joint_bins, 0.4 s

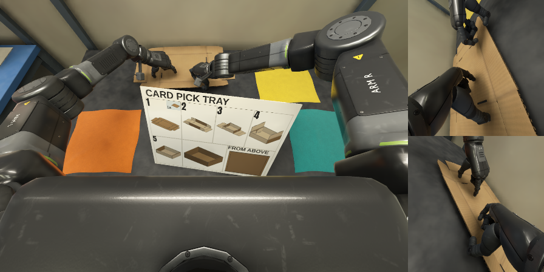R joints 89 14 -123 77 50 -21 60, 561 24 21, 9 8 -99, 76 64 12, 28, tips 16 17 107, 16 77 107, 6 43 74, -10 41 66, -21 39 60. L joints 66 31 -76 55 100 -45 -72, 635 193 16, 30 7 -95, -27 96 -1, 64, tips 17 9 122, 16 -96 126, 6 -44 75, -10 -40 66, -22 -39 60. Torso joints 326. Base. Head 0 66. Camera 59 0 574, 39 0 -92, 0 -100 0

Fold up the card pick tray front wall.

133 127 126 128 136 129 124 62 127 128 127 128 128 128 128 128 128 128 128 128 128 128 128 128 128 128 128 128 128 128 161 128 128 128 128 128 128 128 128 128 128 128 128 128 128 128 128 128 128 128 128 128
